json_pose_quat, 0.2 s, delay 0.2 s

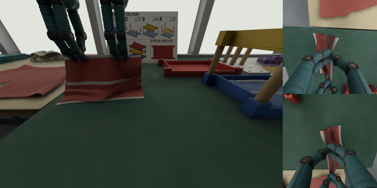R 444 53 109, 0 0 -100, -100 -2 0, 0, tips 0 -8 147, 12 2 147, -12 4 148. L 443 160 108, 0 0 -100, 100 0 0, 0, tips 0 7 147, 12 -6 148, -12 -4 147. Base. Head 0 32. Camera 187 0 146, 85 0 -53, 0 -100 0
{"right": {"position": [0.444, 0.053, 0.109], "rotation": [0.002, -0.713, 0.701, 0.000], "gripper": 0.000, "thumb": [0.000, -0.008, 0.147], "index": [0.012, 0.002, 0.147], "middle": [-0.012, 0.004, 0.148]}, "left": {"position": [0.443, 0.160, 0.108], "rotation": [0.000, 0.707, 0.708, 0.000], "gripper": 0.000, "thumb": [0.000, 0.007, 0.147], "index": [0.012, -0.006, 0.148], "middle": [-0.012, -0.004, 0.147]}, "base": [0.000, 0.000, 0.000], "head": [0.001, 0.558]}

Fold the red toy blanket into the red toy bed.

{"right": {"position": [0.453, 0.047, 0.163], "thumb": [0.000, 0.002, 0.142], "index": [0.012, -0.006, 0.144], "middle": [-0.012, -0.006, 0.143]}, "left": {"position": [0.451, 0.155, 0.162], "rotation": [0.000, 0.707, 0.707, 0.000], "thumb": [0.000, -0.004, 0.142], "index": [0.012, 0.004, 0.144], "middle": [-0.012, 0.003, 0.144]}}
